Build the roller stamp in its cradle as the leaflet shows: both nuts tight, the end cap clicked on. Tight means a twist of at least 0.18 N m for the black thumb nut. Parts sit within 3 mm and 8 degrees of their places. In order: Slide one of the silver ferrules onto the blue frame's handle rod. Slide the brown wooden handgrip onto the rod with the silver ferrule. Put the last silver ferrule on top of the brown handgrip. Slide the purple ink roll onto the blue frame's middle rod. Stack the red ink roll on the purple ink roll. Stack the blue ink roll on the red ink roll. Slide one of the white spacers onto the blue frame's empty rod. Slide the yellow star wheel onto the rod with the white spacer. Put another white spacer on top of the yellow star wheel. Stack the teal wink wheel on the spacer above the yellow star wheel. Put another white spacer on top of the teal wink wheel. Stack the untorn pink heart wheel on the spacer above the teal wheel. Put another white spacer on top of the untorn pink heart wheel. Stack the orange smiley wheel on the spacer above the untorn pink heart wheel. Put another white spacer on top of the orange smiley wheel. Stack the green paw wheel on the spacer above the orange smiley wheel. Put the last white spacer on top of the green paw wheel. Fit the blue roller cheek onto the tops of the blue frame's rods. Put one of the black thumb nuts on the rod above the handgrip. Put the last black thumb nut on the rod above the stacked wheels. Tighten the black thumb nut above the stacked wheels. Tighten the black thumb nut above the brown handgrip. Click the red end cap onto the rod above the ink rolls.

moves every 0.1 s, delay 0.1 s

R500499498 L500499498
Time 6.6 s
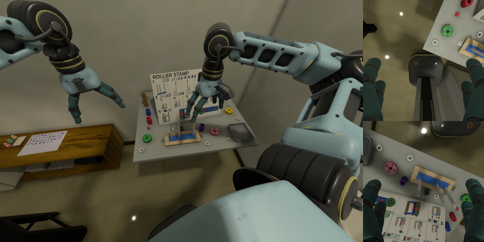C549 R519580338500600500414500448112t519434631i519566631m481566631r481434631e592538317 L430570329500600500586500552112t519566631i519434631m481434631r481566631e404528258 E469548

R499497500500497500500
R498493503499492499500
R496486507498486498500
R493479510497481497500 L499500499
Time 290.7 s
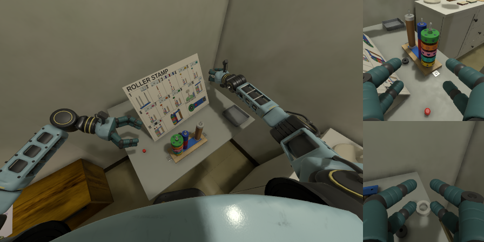C556 R547613423472535589595500530017t519483631i519516631m481517631r481482632e586588300 L453608312591541500500500400059t519538631i519462631m481462631r481537631e380590239 E491555

R484431497500487500500
R480434491500483500500
R475438485500480500500r500506498
R472447480501477501500m500494498
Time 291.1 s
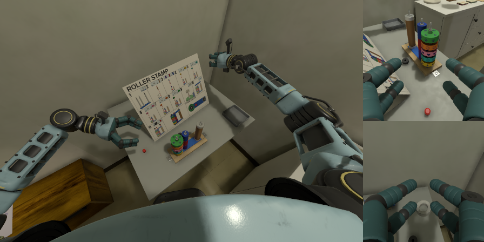C556 R542590422458535584590500544017t519484631i519516631m481517631r481483631e591576303 L453608312591541500500500400059t519538631i519462631m481462631r481537631e380590239 E491555

R469456476501476501500
R469466473500475501500r500506498
R468472470500475500500
R469480468500474500500
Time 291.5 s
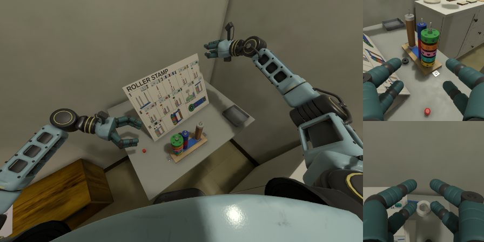C556 R531575414437535570574500567017t519484631i519516631m481517631r481483631e592570304 L453608313591541500500500400059t519538631i519462631m481462631r481537631e380590239 E491555

R470486466500474500500
R472492465500474501500
R474496463500475501500m500493498r500507498
R476500462500475501500
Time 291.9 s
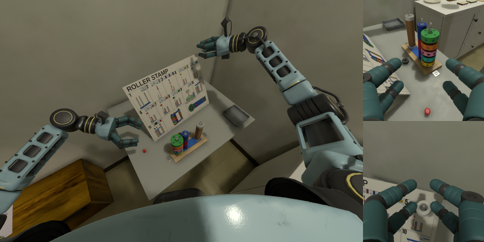C556 R520571402419535548551500586017t519484631i519516631m481517631r481483631e591571305 L453608313591541500500500400059t519538631i519462631m481462631r481537631e380590239 E491555

R479502460500475500500
R482505459500475500500m500493497
R484507457500475500500
R486509456500474500500
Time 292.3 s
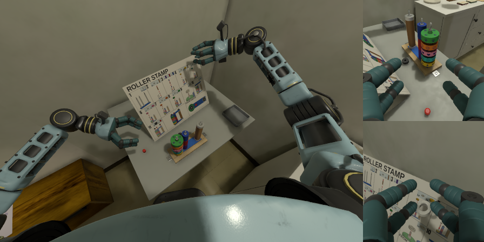C556 R513572388409535523525499597017t519484631i519516631m481517631r481483631e589572306 L453608312591541500500500400059t519538631i519462631m481462631r481537631e380590239 E491555

R487510455499474500500
R488512454499474500500
R488513452499475500500
R489514451499475500500m500492498
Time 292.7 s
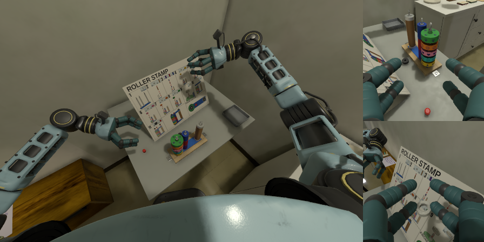C556 R508575372406535496495500600017t519484631i519516631m481517631r481483631e588575306 L453608312591541500500500400059t519538631i519462631m481462631r481537631e380590239 E491555

R488516448499475500500
R488518447500475500500
R488520444500475500500
R487521441499475500500r500508497
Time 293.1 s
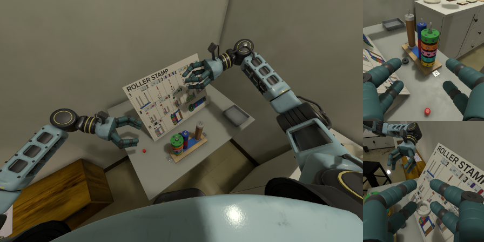C556 R504580354411535469467499594017t519484631i519516631m481517631r481483631e587578305 L453608313591541500500500400059t519538631i519462631m481462631r481537631e380590239 E491555

R486523439499475500500
R485524437499476500500
R484525436499477500500
R483525436500479500500
